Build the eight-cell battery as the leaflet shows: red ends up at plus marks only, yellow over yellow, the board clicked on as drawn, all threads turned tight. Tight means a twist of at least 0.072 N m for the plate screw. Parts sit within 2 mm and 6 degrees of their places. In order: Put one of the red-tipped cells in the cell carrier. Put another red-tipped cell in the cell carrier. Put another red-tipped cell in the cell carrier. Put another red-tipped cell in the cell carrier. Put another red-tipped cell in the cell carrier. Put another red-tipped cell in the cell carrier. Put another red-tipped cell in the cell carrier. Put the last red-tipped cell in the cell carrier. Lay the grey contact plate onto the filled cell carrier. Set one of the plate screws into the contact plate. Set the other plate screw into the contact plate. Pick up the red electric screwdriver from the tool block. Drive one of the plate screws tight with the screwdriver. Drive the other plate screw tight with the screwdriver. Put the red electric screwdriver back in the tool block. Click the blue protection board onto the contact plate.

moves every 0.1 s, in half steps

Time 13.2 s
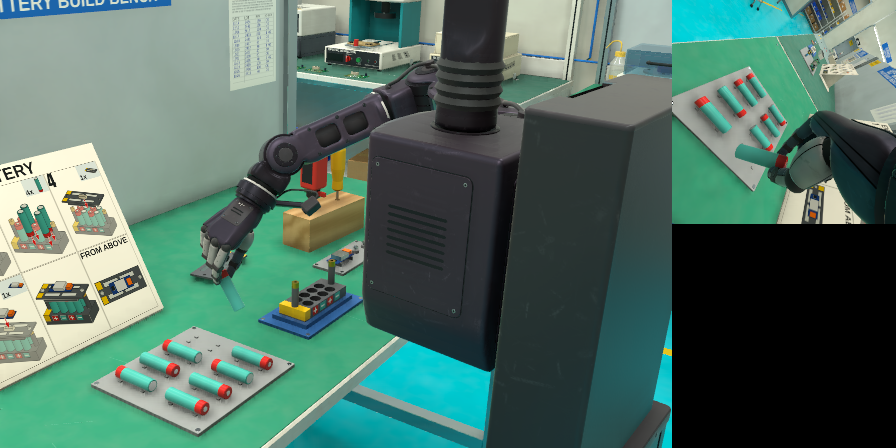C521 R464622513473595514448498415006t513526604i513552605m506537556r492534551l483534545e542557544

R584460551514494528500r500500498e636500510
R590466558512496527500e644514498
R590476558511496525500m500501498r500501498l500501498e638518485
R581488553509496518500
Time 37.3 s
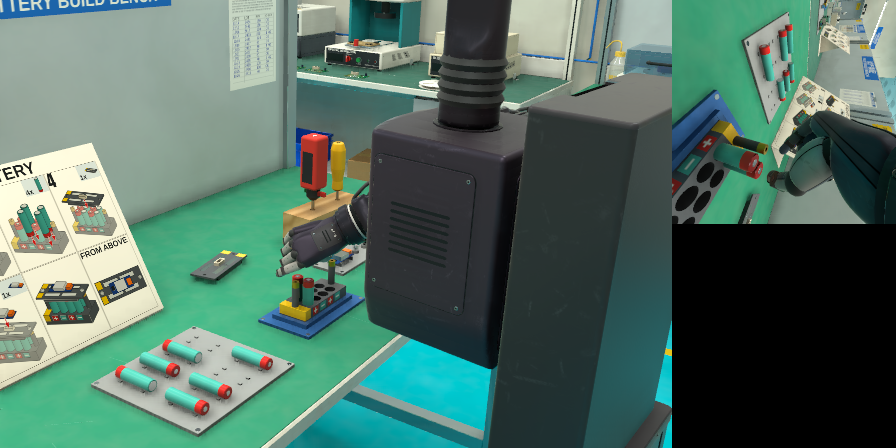C521 R485627530449567554429502430014t512521604i512559605m505536557r491534550l482533546e582572540

R420498448471486467500m500500502r500500502e381468534
R414506442468484462500m500500502r500500502l500500503e360456527
R411508438467484461500
R413510439467486461500m500500502r500500502
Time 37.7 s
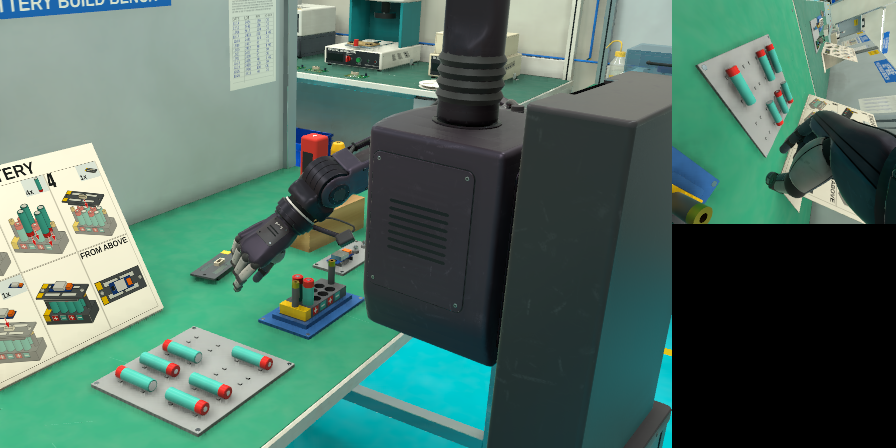C521 R468629518464588532438504422016t512520604i512560605m505536560r491534553l482533549e554564545

R414512442470486464500m500500502r500500502
R420516443474488472500
R428526444478492478500m500501501
R441532451485494487500
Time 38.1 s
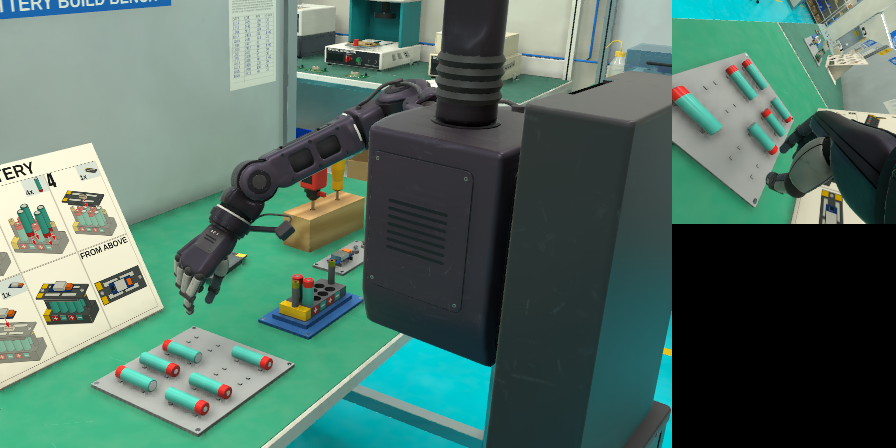C521 R452633506483598513445501416016t512520604i512560605m505536562r491534555l482533550e529565540

R452536461494498494500
R467530472498500499500e460520480
R479522480
R489512490
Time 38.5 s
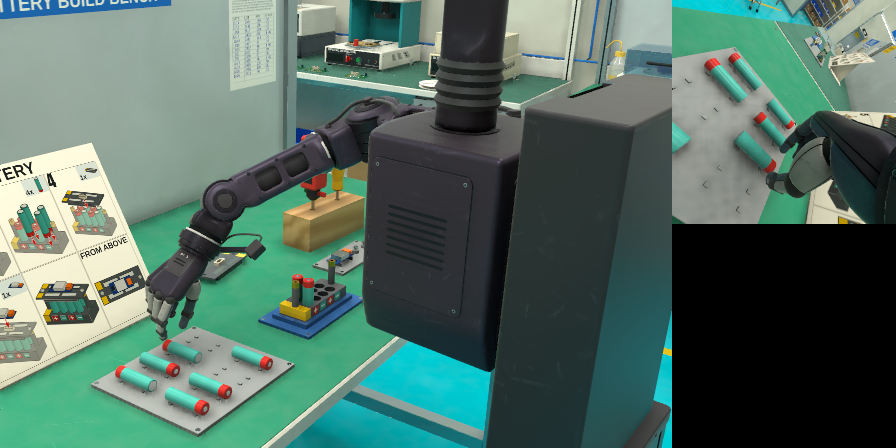C521 R444640500485599509447500415016t512520604i512560605m505537562r491534555l482533550e519571536

R496504494
hold
hold
R501506498i500499500
